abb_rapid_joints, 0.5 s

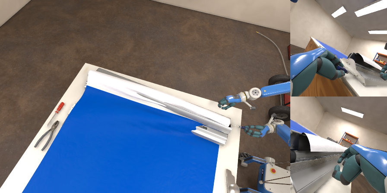R joints 69 30 -77 46 -22 4 120, 826 -48 68, 39 44 -81, 79 28 54, 2, tips 18 34 106, 18 60 108, 7 43 74. L joints 73 -3 -115 59 20 -115 -155, 623 -4 22, 98 9 -18, 3 -96 -29, 8, tips 15 -36 125, 24 -59 125, 7 -57 125. Torso joints 663. Base. Camera 1073 708 1161, 19 -49 -85, -91 -41 4
T_ROB_R: MoveAbsJ [68.8,30.3,-76.9,46.3,-21.6,4.3,119.8], vmax, fine, tool0;
T_ROB_R: g_MoveTo 2.4;
T_ROB_R: Set_thumb [17.9,34.2,106.5];
T_ROB_R: Set_index [18.3,59.8,108.1];
T_ROB_R: Set_middle [6.5,43.3,73.7];
T_ROB_L: MoveAbsJ [73.5,-3.1,-114.9,58.5,19.6,-114.6,-154.7], vmax, fine, tool0;
T_ROB_L: g_MoveTo 7.6;
T_ROB_L: Set_thumb [14.9,-35.5,124.6];
T_ROB_L: Set_index [23.7,-59.0,125.0];
T_ROB_L: Set_middle [6.6,-57.2,125.1];
Set_torso [663.1];
Set_base [0.0,0.0,0.0];

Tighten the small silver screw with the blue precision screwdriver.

T_ROB_R: MoveAbsJ [68.9,30.4,-77.0,46.4,-21.6,4.2,119.9], vmax, fine, tool0;
T_ROB_R: Set_thumb [17.9,33.6,106.0];
T_ROB_R: Set_index [18.3,60.0,108.3];
T_ROB_R: Set_middle [6.5,43.3,73.9];
T_ROB_L: MoveAbsJ [63.9,18.5,-82.5,87.6,17.0,-97.4,-119.8], vmax, fine, tool0;
T_ROB_L: g_MoveTo 0.0;
T_ROB_L: Set_thumb [16.9,-44.8,121.5];
T_ROB_L: Set_index [22.5,-53.1,123.1];
T_ROB_L: Set_middle [6.4,-56.0,124.6];
